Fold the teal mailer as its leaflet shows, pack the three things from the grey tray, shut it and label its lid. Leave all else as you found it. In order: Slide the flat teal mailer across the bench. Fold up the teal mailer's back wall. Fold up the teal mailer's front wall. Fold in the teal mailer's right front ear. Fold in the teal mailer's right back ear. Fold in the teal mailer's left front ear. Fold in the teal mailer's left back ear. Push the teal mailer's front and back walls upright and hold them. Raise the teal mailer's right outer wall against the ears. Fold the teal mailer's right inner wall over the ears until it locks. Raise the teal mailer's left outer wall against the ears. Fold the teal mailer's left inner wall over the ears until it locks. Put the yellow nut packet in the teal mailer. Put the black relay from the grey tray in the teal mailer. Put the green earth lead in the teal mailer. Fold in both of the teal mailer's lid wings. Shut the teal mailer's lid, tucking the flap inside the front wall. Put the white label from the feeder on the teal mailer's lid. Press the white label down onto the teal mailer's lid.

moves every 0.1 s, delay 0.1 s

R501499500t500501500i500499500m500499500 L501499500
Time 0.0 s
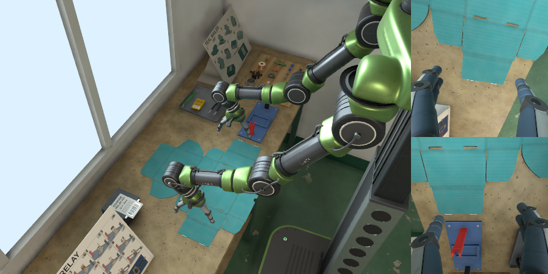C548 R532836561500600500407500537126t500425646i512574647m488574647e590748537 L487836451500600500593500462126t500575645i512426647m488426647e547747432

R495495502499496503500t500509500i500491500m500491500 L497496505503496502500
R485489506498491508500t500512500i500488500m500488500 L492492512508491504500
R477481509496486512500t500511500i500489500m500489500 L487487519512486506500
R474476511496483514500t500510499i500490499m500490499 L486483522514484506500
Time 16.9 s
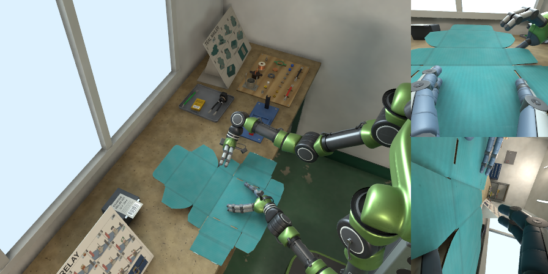C548 R517847518467522408520406471070t500454646i512541647m488541647e608810515 L534857485418524551554506584126t500575645i512426647m488425646e615832369

Rt500505499
R501502499497500501500t500504499i500502500m500502500 Lm500503501
R505496497497500508500 L500512499
R509489496498500515500t500502500i500503500m500503500 Lm500504502
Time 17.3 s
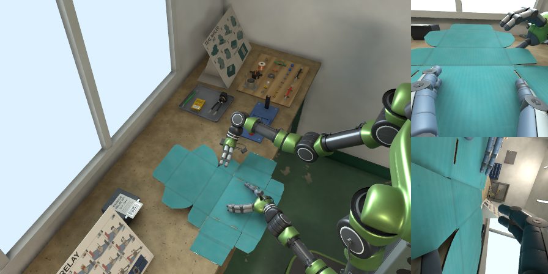C548 R517847518467522408520407471070t500455645i512541647m488541647e608810514 L534857485418524552554506584126t500575645i512426647m488424645e615832369

R513485495499499521500
R516484495500498523500t500503501i500504500m500504500
R519483493499496522500 Lm500505502
R522482492498495519500t500502500i500505500m500505500
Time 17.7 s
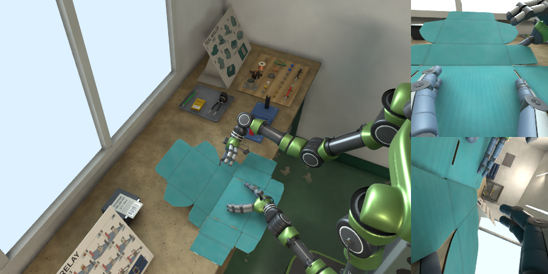C548 R520843517465515408539413471077t500450645i512544647m488544647e615816511 L534857485418524552554506584126t500575645i512426647m488424646e615832368

R526482489500494516500t500503500
R529484486503495515500t500501501i500505500m500505500 Lm500505502
R532488484506496515500 Lm500506503
R533494483507496516500t500501501i500504500m500504500
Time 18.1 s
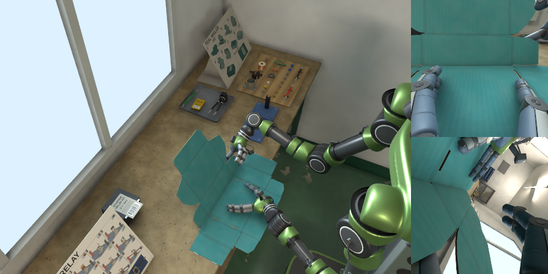C548 R528837514468509406558423472085t500447645i512549647m488549647e623822507 L534857485418524551554506584126t500575645i512426647m488425646e615832368

R533500483509495518500t500502501i500504500m500504500
R531505484510495519500t500501501i500505500m500505500 Lt500499501m500506503
R529509485512495519500t500501501
R527513486513495519500t500501501i500503500m500503500 Lm500507502
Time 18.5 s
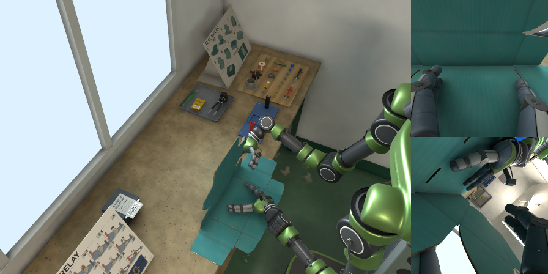C548 R540836508470513406574441468094t500443646i512554647m488554647e634827499 L534857485418524551554507584126t500576645i512426647m488425647e615832368

R525516488514493518500
R522518489515493516500t500502501i500502500m500502500
R520520489516494513500i500501500m500501500
R517520490516497511500t500504500 Lt500498500
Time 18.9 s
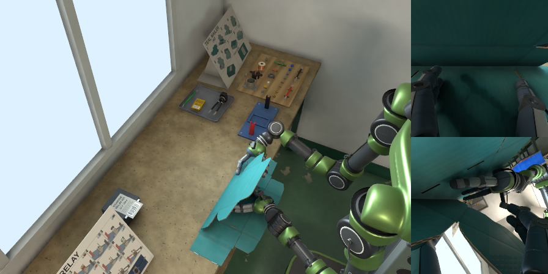C548 R548841504472523407587464465100t500440646i512557647m488557647e642831493 L534857485418524551554507584126t500576646i512426647m488425646e615832369

R512515492511499507500t500502500i500499500m500499500
Rt500507501i500496500m500496500 Lm500507503
Rt500513502i500492501m500492501
R502505499500499498500t500516502i500492501m500492501
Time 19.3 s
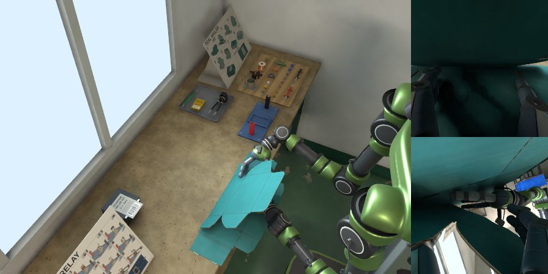C548 R552845501471533410591480463104t500436645i512556647m488556647e648832488 L534857485417524551554507584126t500576645i512426647m488425646e615832369

Rt500514502i500496501m500496501 Lt500497501
R502505499t500512502i500501500m500501500
Rt500510502i500504500m500504500 Lm500508503
R501504499498500496500t500508501i500505499m500505499 Lt500497502
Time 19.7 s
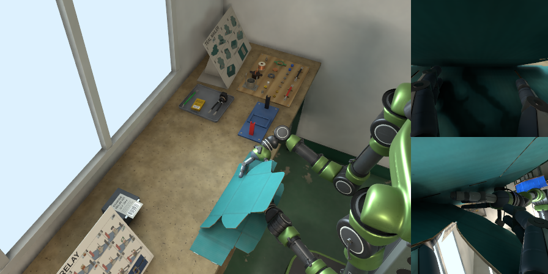C548 R552846501471534411591481463097t500437645i512551648m488551648e648832488 L534857485417524551554507584126t500576645i512426647m488425646e615832369

R496498502494501492500t500507501i500504499
R490491506488502488500i500503499m500503499
R485485509484503485500 Lt500496502
R482483511483504484500t500505501i500502500
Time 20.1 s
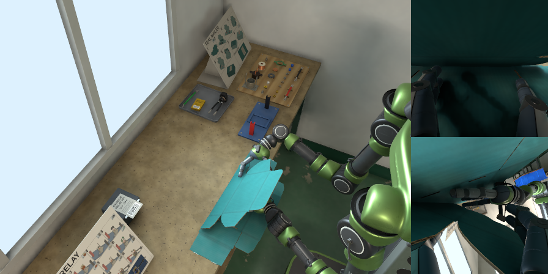C548 R550843502471528408589472464099t500439645i512555647m488555647e646832489 L534857485417524551554507584126t500576645i512426647m488426647e615832369

R479483512484505484500t500503501m500501500
R478484512485505483500
R476487512487504482500t500500501i500501500m500502500
R475489514488504482500t500499500 Lm500509503
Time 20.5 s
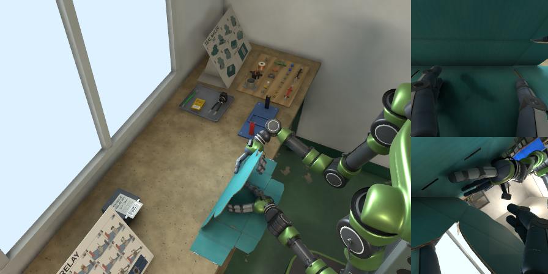C548 R544837506470516406579448467098t500442646i512557647m488556647e639830496 L534857485418524551554507584126t500575646i512426647m488425646e615832369

R473492525489504481500m500501500
R474495536490505481500t500495500i500505500m500505500 L500510499
R484499544493509483500t500486500i500514500m500513500 L500502499t500496501
R498503544496514485500t500485500i500511501m500511501 L499491499497501498500
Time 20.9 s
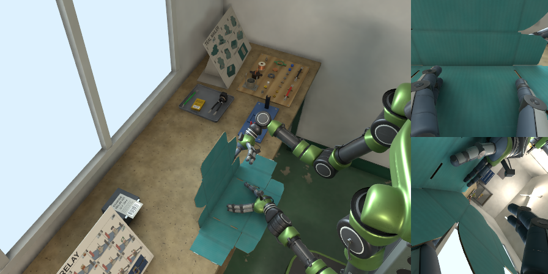C548 R535834515468510406563428471105t500438646i512560647m488560647e629825505 L534857485418524551554507584126t500576646i512426647m488426647e615832369

R509505540498518487500i500509500m500509500 L496483497494501493500
R515504534499519487500i500506500m500506500 L491478494492500488500
R519502524499519487500 L489480491490499483500t500502500m500496499
R521501515498519486500 L488487490489498481500t500503499m500493498
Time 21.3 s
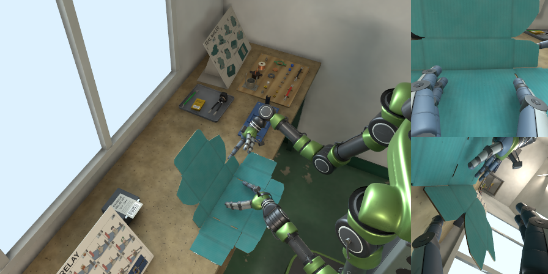C548 R537836530451513414544418463126t500425646i512573647m488573647e630824509 L532852484421536550556507583125t500572646i512426647m488433649e615832369

R523499502496519486500 L488492491489497481500
R525497491494518486500 L489496491489497481500m500496498
R526495478493517487500 L489498492489497481500
R527494468492517487500 L490499493489497481500
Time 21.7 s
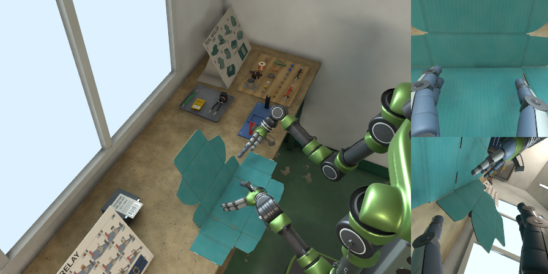C548 R544836530435519426520411460126t500425646i512575647m488574647e638828502 L528850481431559542555505584126t500575646i512426647m488427647e611833376

R526494459491517487500 L490500493489496481500
R526494452490516487500 L490500493489496481500
R526494447490516488500 L490500493490496481500
R527494442489516488500 L490500494490496481500
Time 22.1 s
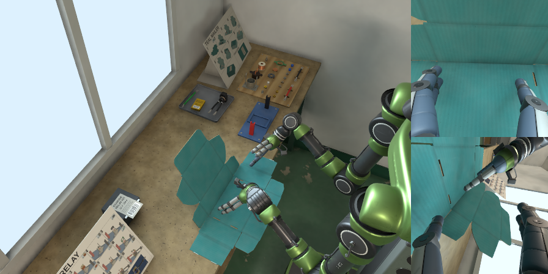C548 R553834517424523439497405468126t500425646i512575647m488574647e649832488 L525850479445578530552504585126t500575645i512426647m488426646e603833385

R528495440489517489500 L490501494489496481500
R529497439489518490500 L491500494490496482500
R529500441489518491500 L494500495493497487500
R530503443489519493500
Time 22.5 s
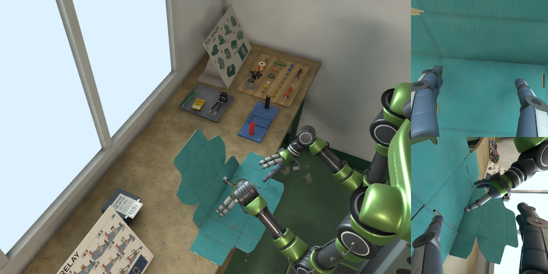C548 R562832496416527453479404483126t500425646i512575647m488574647e666832472 L522851477463591517549503587126t500575645i512426647m488426646e593831395

R531508449490520494500
R530514455492521495500
R527519466495521496500
R522523476498522497500
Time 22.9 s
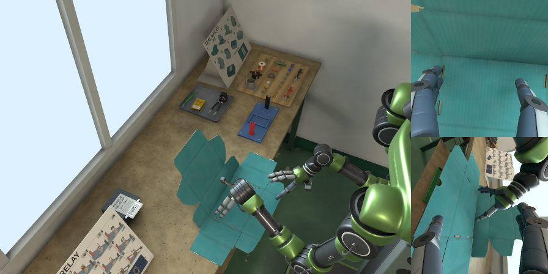C548 R572836479408529472470405500126t500425646i512575647m488574647e692825463 L521851476466593515548503588126t500575645i512426647m488426646e590830397

R515525487502522497500
R509524495505522498500
R502523502507522500500
R498521505508521501500
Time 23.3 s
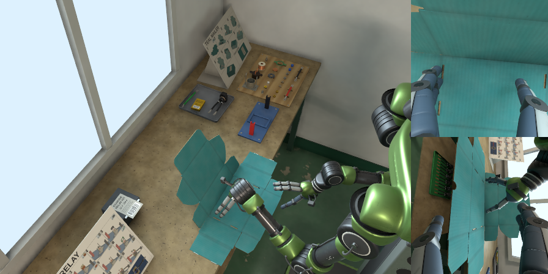C548 R577844476405533498467406506126t500425646i512575647m488574647e709818477 L521851476466593515548503588126t500575645i512426647m488426646e590830397

R496514504506515501500
hold
hold
hold
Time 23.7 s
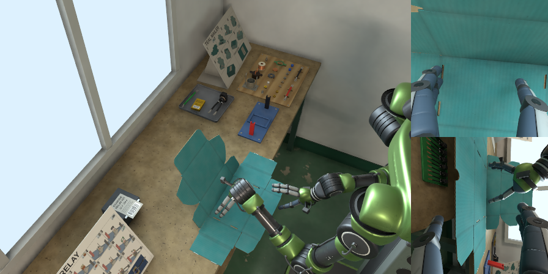C548 R576849478406531515469405505126t500425646i512575647m488574647e706819491 L521851476466593515548503588126t500575645i512426647m488426646e590830397

hold
hold
hold
R500500500
hold
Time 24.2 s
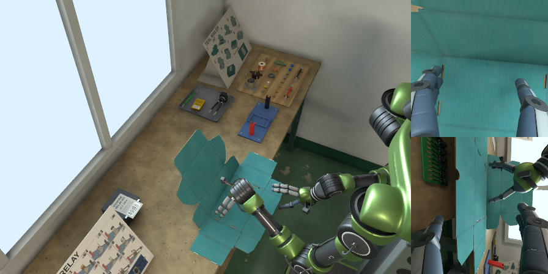C548 R576849478406531515469405505126t500425646i512575647m488574647e706819491 L521851476466593515548503588126t500575645i512426647m488426646e590830397

hold
hold
R500500500 L500499500 B499500500
R498500502 L498499501 B497502499
R496500504 L496499503 B494503497
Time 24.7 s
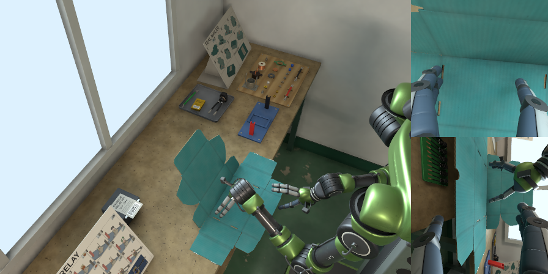C548 R575849478406531515469405505126t500425646i512575647m488574647e706819490 L521851476466593515548503588126t500575645i512426647m488426646e590830397

R493499505500499500500 L493499503500499500500 B492505496
R491499506 L491499504 B490506496
R489499508500498501500 L489499506 B488506495
R488500509 L488499507500499500500 B487506494
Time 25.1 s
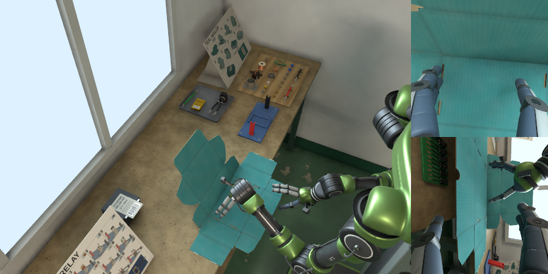C548 R576849477406531515469405505126t500425646i512575647m488574647e707820483 L521851476466593515548503587126t500575645i512426647m488426646e590829396

R489499510 L489499507 B488506495
R490499509500499500500 L490499506500498500500 B490506496
R491500507 L491500505 B492505496
R493500505 L494500504 B494503497
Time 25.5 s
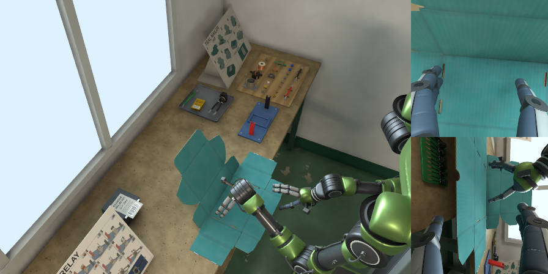C548 R576849477406531515470405505126t500425646i512575647m488574647e709822472 L522851476466593515549504587126t500575645i512426647m488426646e590828395

hold
L499499501
hold
hold
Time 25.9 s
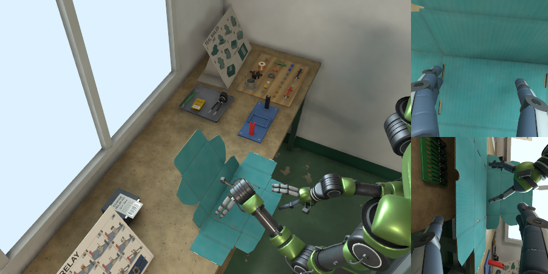C548 R576849477406531515470405505126t500425646i512575647m488574647e708823468 L521851476466593515548503587126t500575645i512426647m488426646e589827395

hold
R501499499
hold
hold
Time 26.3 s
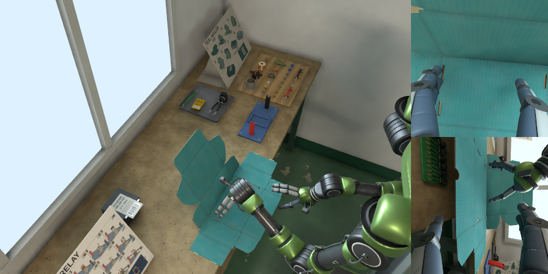C548 R575849478406531515470405505126t500425646i512575647m488574647e708823469 L521851476466593515548503587126t500575645i512426647m488426646e589827395

hold
hold
R501500499e500495500 L501500499e501496499
Re501489500 Le502491498
Re501483500 Le503485497
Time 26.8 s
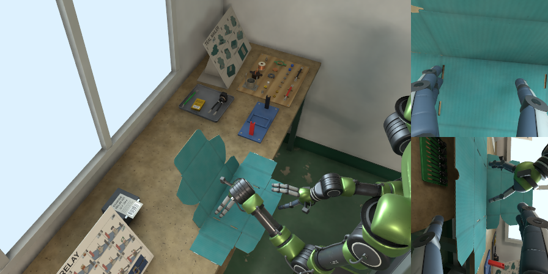C548 R575849478406531515470405505126t500425646i512575647m488574647e708823468 L521851476466593515548503587126t500575645i512426647m488426646e589827395

Re501480500 Le504482496
Re500478500 Le504480496
Re500479500 Le504480496
Re499481500 Le503482497
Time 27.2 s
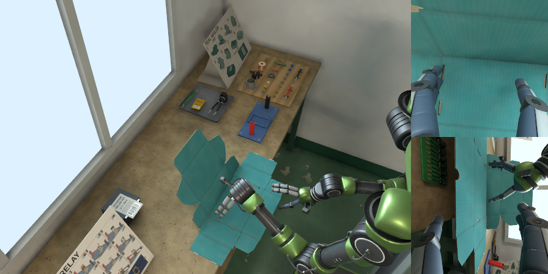C548 R576849478406531515470405505126t500425646i512575647m488574647e709816468 L521851476466593515548503587126t500575645i512426647m488426646e591821394

Re499485500 L500499499e502485498
R500499500 Le501490499
hold
hold
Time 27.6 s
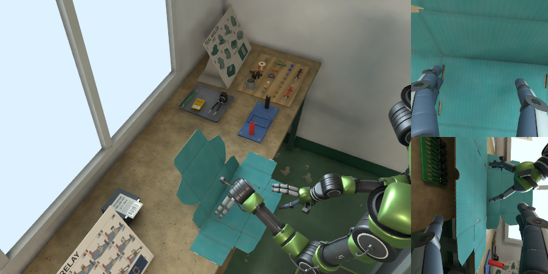C548 R575849478406531515470405505126t500425646i512575647m488574647e708810468 L521851476466593515548503587126t500575645i512426647m488426646e592816393

R501499499
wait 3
L501508499
R498499500 L501516499
R487496506 L502522499
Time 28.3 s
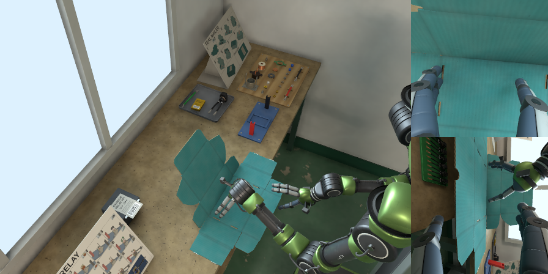C548 R575849478406531515470405505126t500425646i512575647m488574647e708810468 L521852476466593515548503587126t500575645i512426647m488426646e592816393

R477493512 L501520499
R479493512 L501513499
R488494506
R496487502 L501510498499500500500
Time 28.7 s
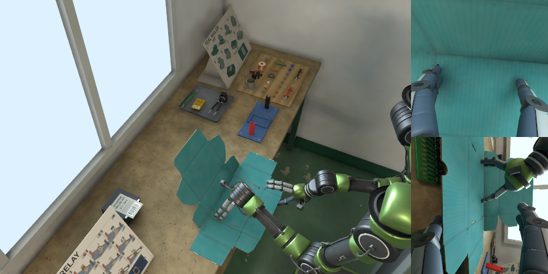C548 R570847481406531515470405505126t500424645i512575647m488574647e702813466 L521856476466593516548503587126t500576645i512426647m488425646e592816392

R498477500t500501500 Lm500502501
R496469501
R494467503t500503501 Lm500503502
R489467506 Lt500499501
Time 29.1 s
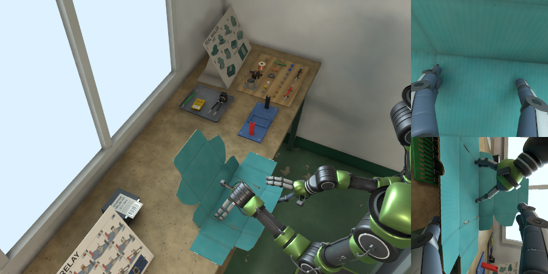C548 R569840481406531515469405505126t500422644i512575647m488574647e701813466 L521856476465592516548503587126t500576645i512426647m488424646e593816392

R486470508t500505502
R481473510 Lm500504502
R477477512t500506503
R473482514t500507503
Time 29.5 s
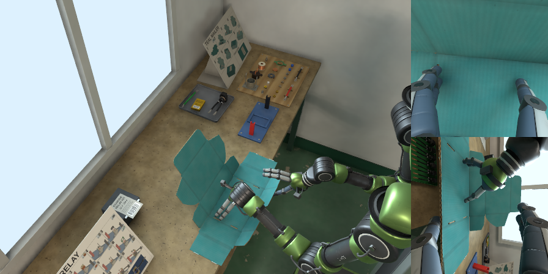C548 R564830484406531515469405505126t500421644i512575647m488574647e695816465 L521856476465592516548503588126t500576646i512426647m488425647e593816392

R471487515t500509504 Lm500504501
R470494516t500510504 Lt500498500
R469499516t500510504
R470506516t500510504 Lm500505502
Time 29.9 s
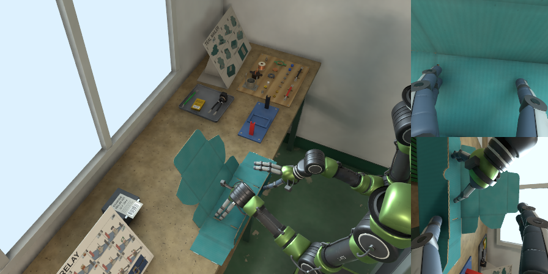C548 R555826489406532515469405506126t500423644i512575647m488574647e683819466 L521856476465592516548503588126t500576645i512426647m488425646e593816392

R471511515 Lt500498501m500505502
R474518514 L501510498
R477521512 Lt500497502m500506502
R485518508t500503501
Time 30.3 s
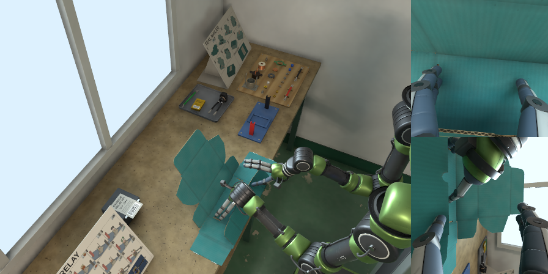C548 R546830494406532515469405506126t500430647i512575647m488574647e673820468 L521856476465592516548503588126t500576645i512426647m488425646e593816392

R492511503501499501500t500499500
R507497495501498502500t500495499 Lm500508503
R520485487501495502500t500492498
R529483482500489502500t500490497 Lt500496502m500509504
